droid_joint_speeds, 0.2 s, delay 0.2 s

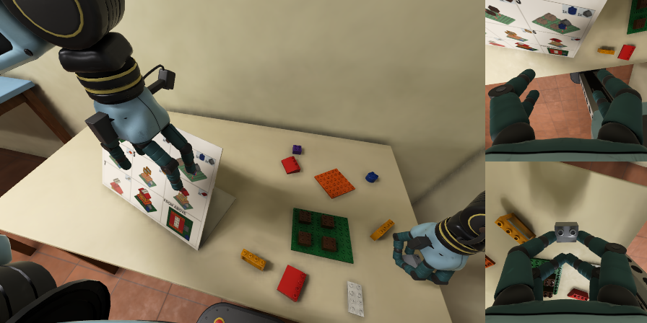R joints 101 86 -114 131 -98 80 33, 345 -316 71, 0 0 -100, -98 -21 0, 25, tips 19 -20 130, 19 21 131, -19 5 126, -19 -5 126. L joints 121 66 -82 131 124 -107 152, 302 209 311, 0 0 -100, -17 -99 0, 89, tips 19 53 131, 19 -52 131, -19 -52 131, -19 52 131. Torso joints 605. Base. Head 14 49. Camera 128 18 563, 64 16 -75, 24 -97 0

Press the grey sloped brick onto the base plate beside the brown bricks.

[-0.02, -0.19, 0.07, -0.02, 0.04, 0.01, -1.02, 0.91, 0.000, 0.000, 0.000, 0.000, 0.000, 0.000, 0.000, 0.000, 0.000, 0.000, 0.000, 0.000, -0.02, 0.01, -0.01, 0.03, -0.02, 0.02, 0.00, 0.20, 0.000, 0.000, 0.000, 0.000, 0.000, 0.000, 0.000, 0.000, 0.000, 0.000, 0.000, 0.000, 0.010, 0.000, 0.000, 0.00, 0.00, 0.00]
